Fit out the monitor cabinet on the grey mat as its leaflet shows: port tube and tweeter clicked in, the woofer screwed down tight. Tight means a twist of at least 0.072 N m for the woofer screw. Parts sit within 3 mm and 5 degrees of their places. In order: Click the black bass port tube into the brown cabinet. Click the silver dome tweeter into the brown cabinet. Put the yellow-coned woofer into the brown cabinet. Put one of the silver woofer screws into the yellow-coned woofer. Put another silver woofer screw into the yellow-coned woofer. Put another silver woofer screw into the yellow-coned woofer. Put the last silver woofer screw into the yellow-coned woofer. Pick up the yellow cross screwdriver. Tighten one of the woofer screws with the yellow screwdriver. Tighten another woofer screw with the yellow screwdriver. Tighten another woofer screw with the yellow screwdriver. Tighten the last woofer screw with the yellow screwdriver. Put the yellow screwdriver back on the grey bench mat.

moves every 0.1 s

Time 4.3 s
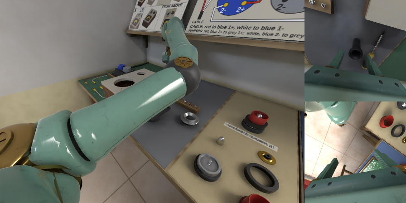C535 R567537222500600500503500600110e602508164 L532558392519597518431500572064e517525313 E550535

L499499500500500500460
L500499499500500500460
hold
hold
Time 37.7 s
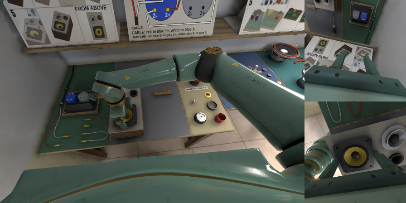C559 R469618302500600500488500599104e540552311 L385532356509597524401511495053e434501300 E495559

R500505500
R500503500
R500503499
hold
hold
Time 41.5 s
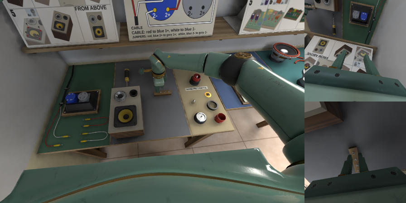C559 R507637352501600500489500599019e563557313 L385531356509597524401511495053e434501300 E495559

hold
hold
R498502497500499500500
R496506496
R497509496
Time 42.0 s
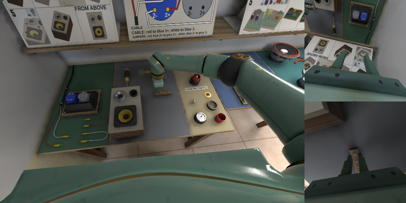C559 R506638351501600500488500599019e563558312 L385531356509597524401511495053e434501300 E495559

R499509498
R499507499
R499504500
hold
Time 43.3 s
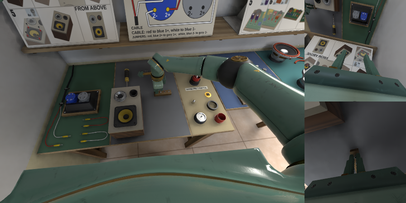C559 R506639351500600500488500599008e562559312 L385531356509597524401511495053e434501300 E495559

R498477498
R496470496
R487461489
R476455480
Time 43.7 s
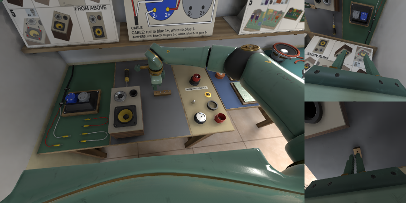C559 R502625347500600501489499599008e564552314 L385531356509597524401511495053e434501300 E495559

R466457471500501500500
R459463466
R456471463499501499500
R454477461e464492499
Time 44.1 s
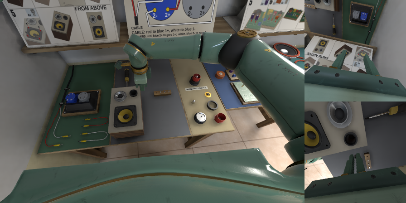C559 R485611334501600500490500600008e556544316 L385531356509597524401511495053e434501300 E495559

R453481460e462497496
R451485460
R453492461500499501500
R457498464
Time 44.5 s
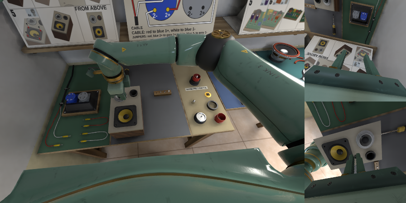C559 R465606317501600500489500599008e539543313 L385531356509597524401511495053e434501300 E495559

R468508473500499500500
R480517484
R491518493
R498514497
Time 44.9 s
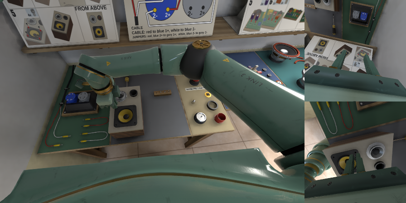C559 R458611311501600500489500599008e529546309 L385532356509597524401511495053e434501300 E495559

R500507499
hold
R500500500
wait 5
R501500499
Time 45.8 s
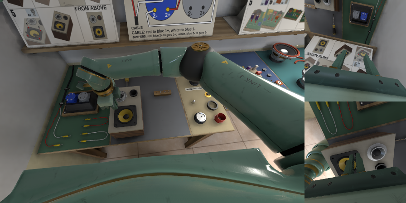C559 R458613311501600500489500599008e529548309 L385531356509597524401511495053e434501300 E495559

hold
R501500500
R501499500
hold
hold
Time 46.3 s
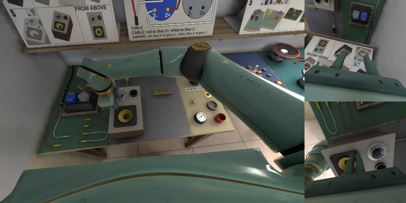C559 R458613311501600500489500599008e530548309 L385531356509597524401511495053e434501300 E495559

R500502500
R499504500
R499505500
R499505500
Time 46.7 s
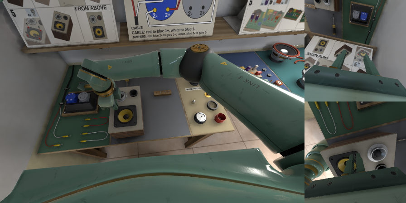C559 R458615311501600500489500599008e529548308 L385531356509597524401511495053e434501300 E495559

R500505500
R500505500
R501505500
R501505499
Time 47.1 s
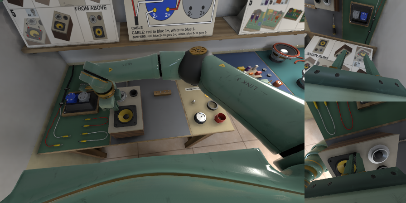C559 R458617311500600500489500599008e529550308 L385531356509597524401511495053e434501300 E495559

R501504500
R501502500500500500500
hold
hold
R500500500
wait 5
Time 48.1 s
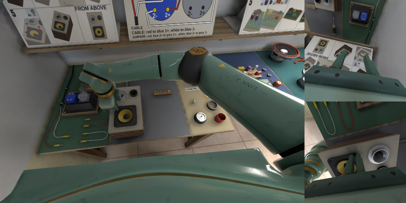C559 R457617311500600500489500599008e529550308 L385531356509597524401511495053e434501300 E495559

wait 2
R500500500500500500515
R500500500500500500510
hold
R500499499
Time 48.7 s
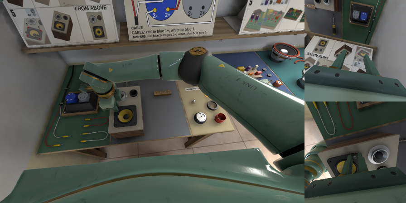C559 R458618311501600500489500599018e529550308 L385531356509597524401511495053e434501300 E495559

R500497499
R501492499
R503486501
R510481507
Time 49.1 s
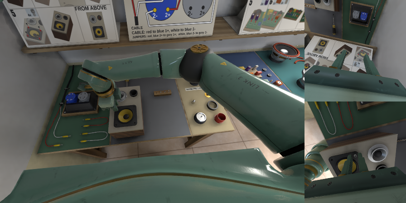C559 R458615312500600500489500599018e529548309 L385531356509597524401511495053e434501300 E495559

R520481514
R533488523
R544497531
R549505535
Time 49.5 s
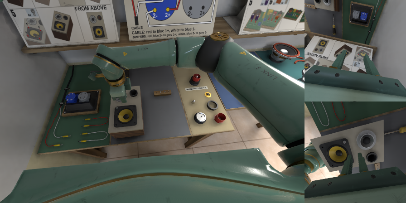C559 R468610319500600501489500599018e542544314 L385531356509597524401511495053e434501300 E495559

R549510535
R548513533500500500500
R547515533e538508501
R547518533
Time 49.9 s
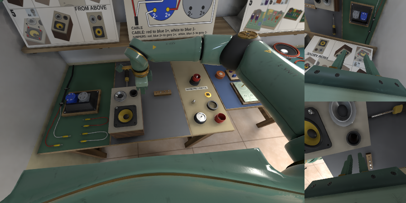C559 R491615335500600500488500599018e559545316 L385531356509597524401511495053e434501300 E495559

R546521534500501500500
R544526531
R538529527
R526532519
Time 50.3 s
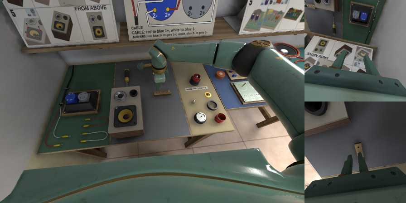C559 R509626348500600500489500599018e570550314 L385531356509597524401511495053e434501300 E495559

R515531511
R506523504
R501514500
R500506499
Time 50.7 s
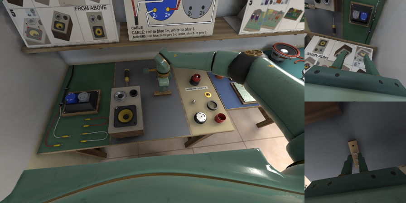C559 R513636351500600500489500599018e569556313 L385531356509597524401511495053e434501300 E495559

R500502499
hold
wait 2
R500503500
R500507500
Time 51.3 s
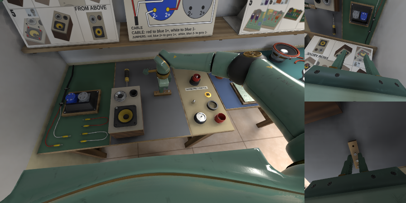C559 R513637351500600500489500599018e569556312 L385531356509597524401511495053e434501300 E495559

R500509499
R500508499
R500506500
R500504500
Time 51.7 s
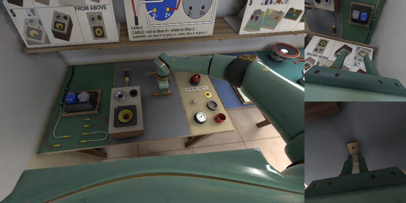C559 R513641351500600500489500599018e568558312 L385531356509597524401511495053e434501300 E495559

hold
hold
R500499499500500500482
hold
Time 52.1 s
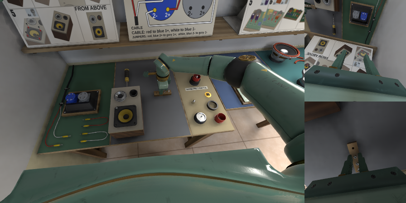C559 R513641351500600500489500599015e567559312 L385531356509597524401511495053e434501300 E495559

hold
hold
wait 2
R500493500
R500485500
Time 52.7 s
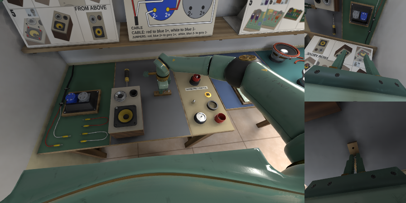C559 R513640351500600500489500599008e568558312 L385531356509597524401511495053e434501300 E495559

R499478498
R497472494
R491465482
R484460470
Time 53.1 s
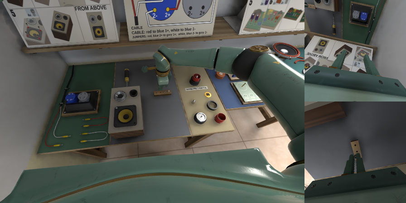C559 R512631350500600501489499599008e571551313 L385531356509597524401511495053e434501300 E495559

R477464458e502485503
R472471449e496492502
R470478445
R468482443
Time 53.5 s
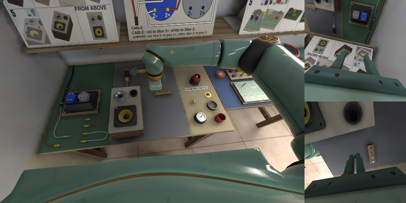C559 R500616329500600501489499599008e570547315 L385531356509597524401511495053e434501300 E495559

R467485442
R468487442
R470489445
R473492450
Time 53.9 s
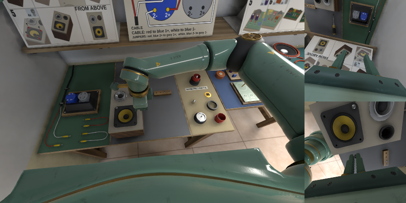C559 R487610305500600501489499599008e559546316 L385531356509597524401511495053e434501300 E495559

R479499461
R486506474
R493510487
R498511495
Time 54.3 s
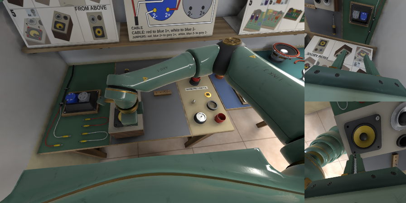C559 R481612294500600500489500599008e550548314 L385532356509597524401511495053e434501300 E495559

R500507499
hold
hold
hold
hold
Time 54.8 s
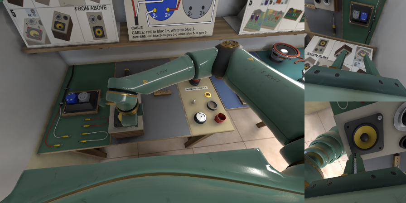C559 R481614293500600500489500599008e550550314 L385531356509597524401511495053e434501300 E495559

R500502500
R499504500
R499506500
R499507500
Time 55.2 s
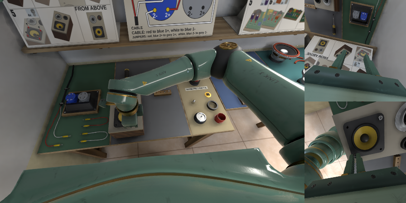C559 R480616294500600500489500599008e550551314 L385531356509597524401511495053e434501300 E495559

R500507499
R500506499
hold
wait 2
R500500500
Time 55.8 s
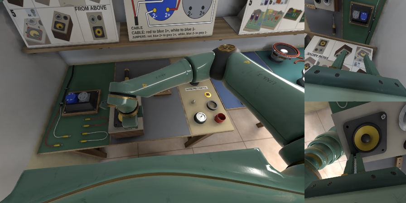C559 R480617293500600500489500599008e549552314 L385531356509597524401511495053e434501300 E495559

hold
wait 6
R500500500500500500514
R500500500500500500510
hold
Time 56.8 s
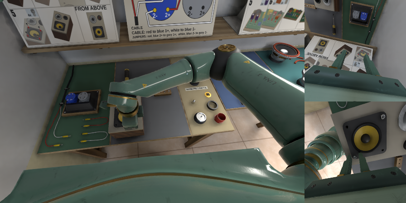C559 R480617293500600500489500599022e549552313 L385531356509597524401511495053e434501300 E495559

hold
R500497499
R500491500
R501484502
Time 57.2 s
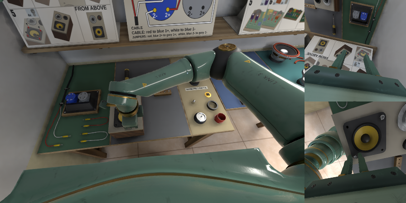C559 R480616293500600500489500599018e549551314 L385531356509597524401511495053e434501300 E495559

R506480509
R514481520
R523490534
R530500545
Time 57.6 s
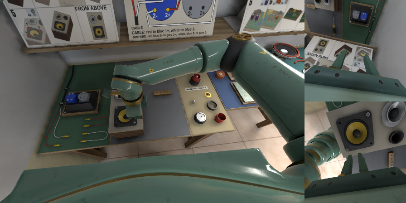C559 R486609302500600500489500599018e557545316 L385531356509597524401511495053e434501300 E495559

R534507550
R535511551
R534514550
R533516549
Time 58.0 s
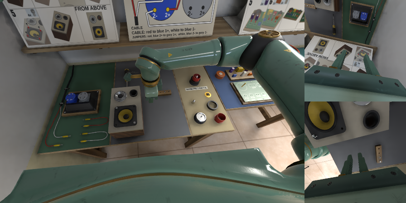C559 R500614323500600499489501599018e571544315 L385531356509597524401511495053e434501300 E495559

R533518549
R533520549
R531524546
R527528541
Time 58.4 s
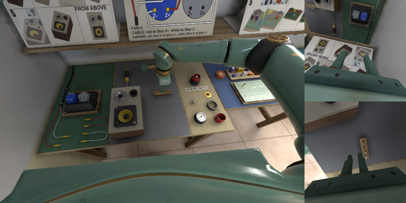C559 R512621341500600499489501599018e576547314 L385531356509597524401511495053e434501300 E495559

R519531529
R511531516
R504524506
R501515501
